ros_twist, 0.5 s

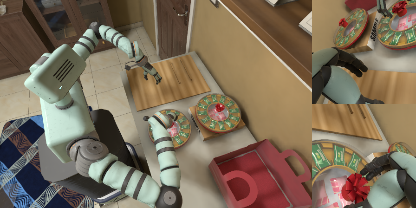R 442 -149 94, 0 1 -100, 91 43 0, 56, tips 13 5 104, 18 73 105, 4 74 105. L 462 102 163, 0 0 -100, -64 77 0, 54, tips 13 -6 104, 17 -72 105, 3 -73 105. Base. Camera 229 -534 955, 20 51 -84, 90 -43 -5

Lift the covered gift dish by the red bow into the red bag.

right_twist: {linear: {x: -0.001, y: 0.000, z: -0.013}, angular: {x: 0.00, y: 0.00, z: 0.00}}
right_gripper: {position: 0.052}
right_thumb: {thumb_x: 0.000, thumb_y: 0.008, thumb_z: 0.000}
right_index: {index_x: 0.000, index_y: -0.006, index_z: 0.000}
right_middle: {middle_x: 0.000, middle_y: -0.006, middle_z: 0.000}
left_twist: {linear: {x: 0.000, y: 0.000, z: 0.000}, angular: {x: 0.00, y: 0.00, z: 0.00}}
left_gripper: {position: 0.055}
left_thumb: {thumb_x: 0.000, thumb_y: 0.000, thumb_z: 0.000}
left_index: {index_x: 0.000, index_y: 0.000, index_z: 0.000}
left_middle: {middle_x: 0.000, middle_y: 0.000, middle_z: 0.000}
cmd_vel: {linear: {x: 0.000, y: 0.000}, angular: {z: 0.000}}
